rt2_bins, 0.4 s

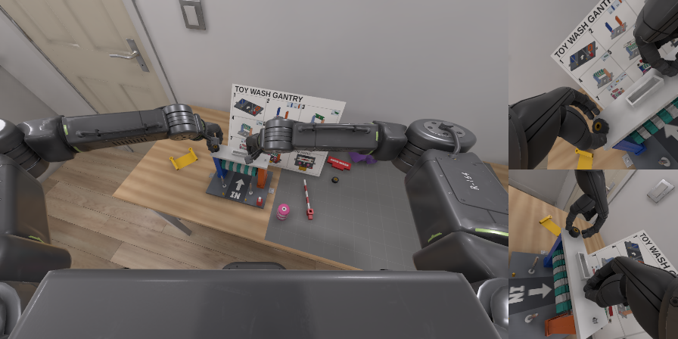R 475 3 168, 0 0 -100, 88 48 0, 0, tips 12 37 104, 20 42 104, 5 41 104, -8 36 47, -18 35 43. L 522 137 175, 0 0 -100, -96 28 0, 31, tips 11 -15 104, 20 -58 105, 6 -59 105, -9 -36 47, -19 -35 43. Base. Head 0 56. Camera 119 0 625, 55 0 -83, 1 -100 0

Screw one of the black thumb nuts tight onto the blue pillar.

0 128 128 128 128 128 128 255 128 128 128 128 128 128 128 128 128 128 128 128 128 128 128 132 133 128 128 128 128 207 129 126 128 128 128 128 128 128 128 128 128 128 128 128 128 128 128 128 128 128
